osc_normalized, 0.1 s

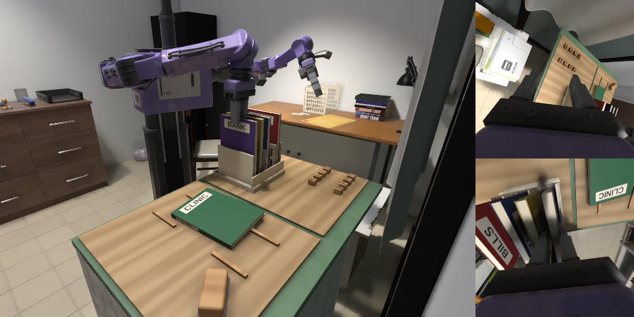R 568 5 232, -4 -2 -100, 24 -97 1, 23. L 531 428 283, 61 -11 -79, 42 -79 44, 60. Base. Camera 1206 -449 433, -75 53 -40, 58 82 0

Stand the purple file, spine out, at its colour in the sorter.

[-0.002, 0.001, 0.063, 0.000, 0.000, 0.000, 0.35, 0.000, 0.000, 0.000, 0.000, 0.000, 0.000, -0.28, 0.000, 0.000, 0.000]
